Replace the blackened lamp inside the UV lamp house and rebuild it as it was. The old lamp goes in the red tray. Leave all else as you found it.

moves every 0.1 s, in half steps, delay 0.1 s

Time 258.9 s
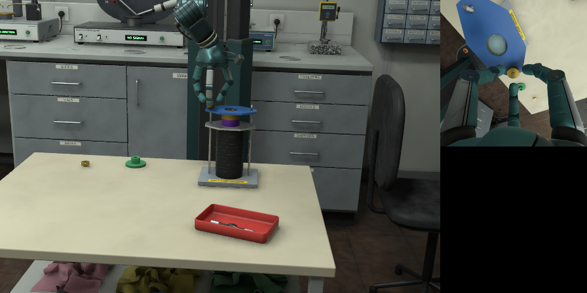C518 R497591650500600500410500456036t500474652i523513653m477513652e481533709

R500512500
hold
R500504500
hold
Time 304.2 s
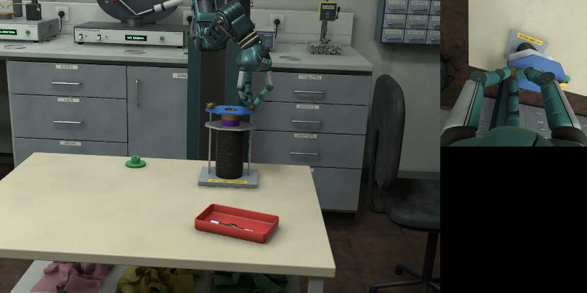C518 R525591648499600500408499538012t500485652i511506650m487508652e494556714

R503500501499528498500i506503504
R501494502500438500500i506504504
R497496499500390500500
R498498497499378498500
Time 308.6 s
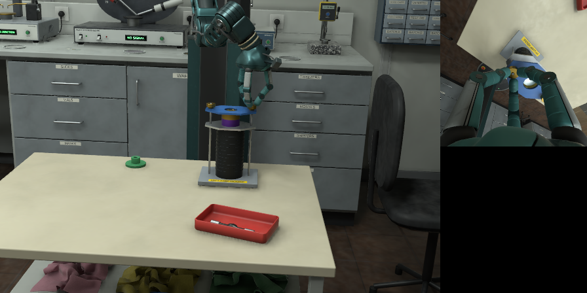C518 R526591648500600500403500477014t500485652i514508652m487508652e494550707

R498512501501614502500
R501512502500626500500
R500510500500628500500
R499506498498620501500m500500501
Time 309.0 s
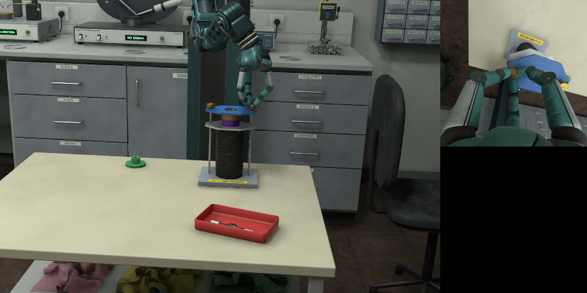C518 R526592649500600500407500538014t500485652i514508652m487508652e494556715

R500506496498578501500i499499500
R499508498498532501500
hold
Ri499499500
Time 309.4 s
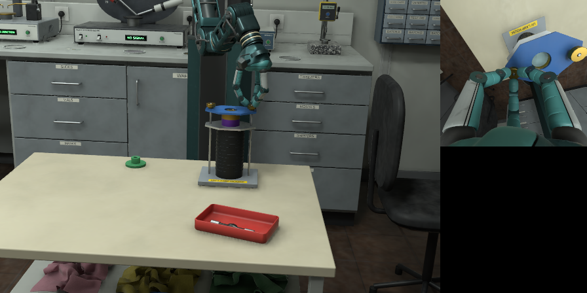C518 R526591648500600500442499581015t500485652i514508652m486508653e496560720

R500506500500494500500m501499499
R500498500500452500500
R498492501500408500500
R499492498499384498500t500499501
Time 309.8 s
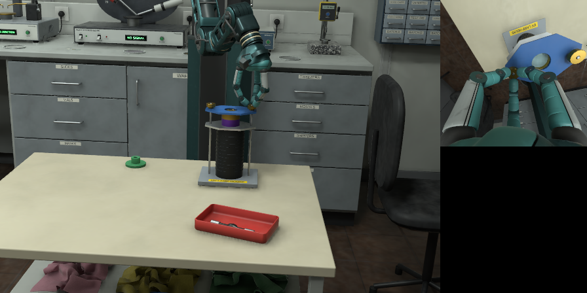C518 R526591649499600501431499573014t500485652i513508652m486508652e496559719

R498496497499378498500
R501506497499376498500t500501500
R502514499499394498500t500501499i501500500
R502514499500476500500
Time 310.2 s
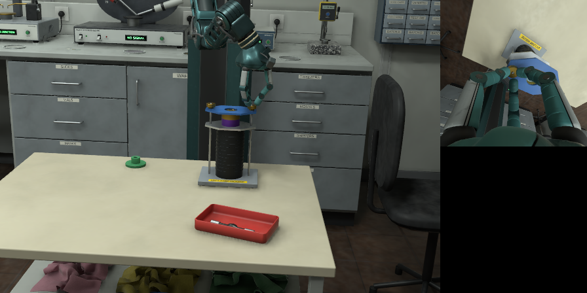C518 R525591648499600500400499495014t500484653i513507652m487508652e494552709

R500514500500566500500
R500514500500614500500m500500501
R499512498500626500500
R498510501500626500500t500499501m500500501
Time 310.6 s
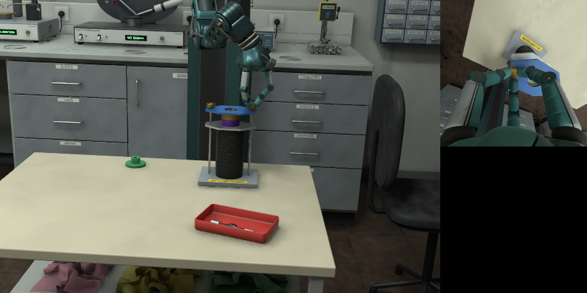C518 R526591648500600500401500517014t500486652i514508652m487508652e494555712

R500506500498618501500t500499501
R501506497498578501500
R498508497498534501500i499499500
Ri498499500
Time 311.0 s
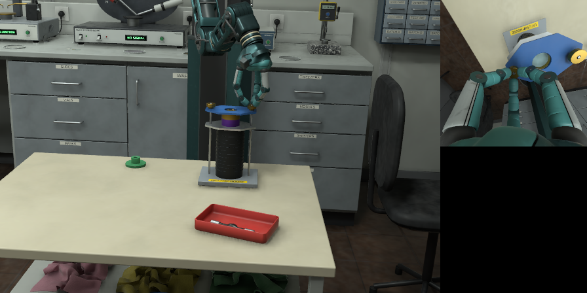C518 R526591649500600500439500580014t500486652i514508652m486508653e496560720

Rt500497501
R500506500500496500500t500495501i501501500m499501499
R500500500500464500500t500488501i508504501m493504499
R500492500500430500500t500485501i512507501m489506499
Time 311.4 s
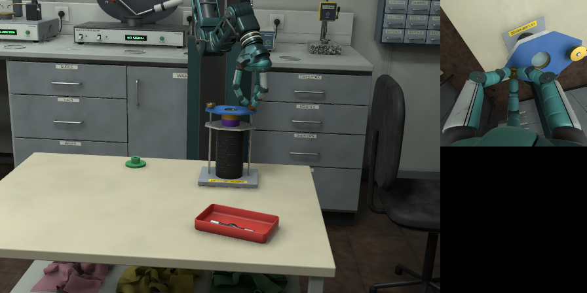C518 R526591648499600500441500581015t500484652i513508652m486508653e496560720

R499490498499412498500t500489500m492505500
R499492498499410498500t500498499i504502499m496502500
R499498498499408498500t500503499i500500499
R501500497500408500500
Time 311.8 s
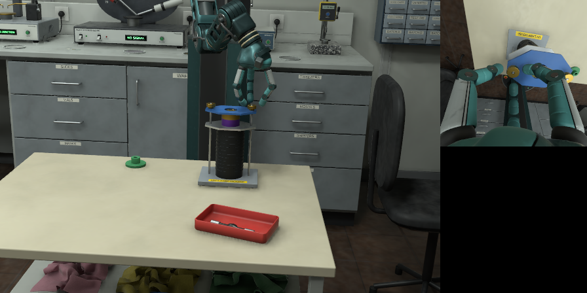C518 R526590649499600500407499536039t500470653i524514653m477513652e494556714

R501502497500408500500
R502504499500414500500
R500508500500446500500
R500512500500480500500
